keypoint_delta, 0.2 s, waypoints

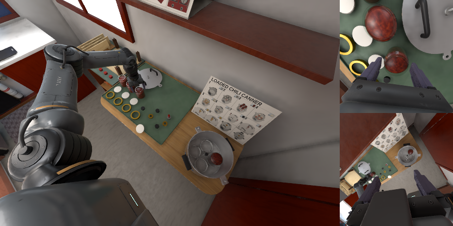R 220 46 126, 5 98 19, 41 16 -90, 94. L -243 701 567, 0 100 0, 93 0 37, 78. Base. Head 47 63. Camera 793, 0 89 46, 100 0 0

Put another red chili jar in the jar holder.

R500500500 L500500500463500485537500515 B500500500
